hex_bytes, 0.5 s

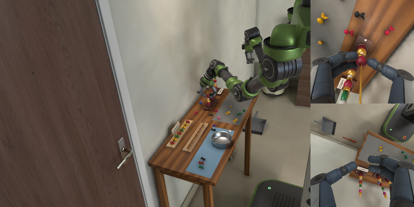R 529 851 1827, 0 100 0, -4 0 -100, 24, tips 0 -21 129, 12 20 130, -12 20 131. L 213 992 1662, 1 100 0, -99 1 17, 18, tips 0 18 129, 12 -17 131, -12 -17 131. Base. Camera 1880, -8 51 86, 99 15 0

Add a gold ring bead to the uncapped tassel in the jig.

800800800800800800CFF800800800800800800800800800800800800800800800BCB80084F80E8007A78018007A7801800800800
